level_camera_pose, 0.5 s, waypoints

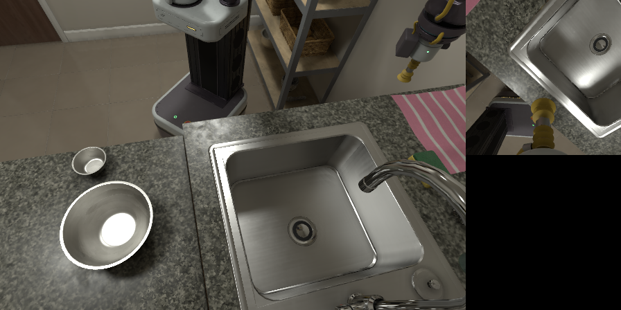R 348 330 378, 11 99 2, -32 6 -94, 40. Camera 678, 4 86 51, 100 -5 0
R587582344511599502468506406040

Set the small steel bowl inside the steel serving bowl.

R540591342527584452443474422040
